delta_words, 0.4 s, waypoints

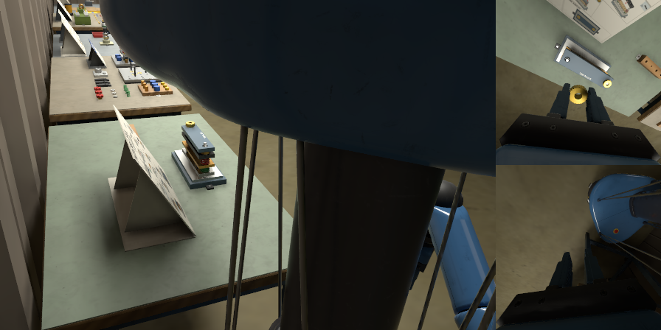R 393 611 702, 0 99 12, -59 9 -81, 26. L -122 377 1279, -2 99 13, -70 -11 71, 32. Base. Camera 691, 2 44 90, 100 -5 0

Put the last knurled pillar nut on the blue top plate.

R right 1 tipaway 0 L right 4 down 98 near 19 tipnear 5 tipright 1 close 32 B500500500
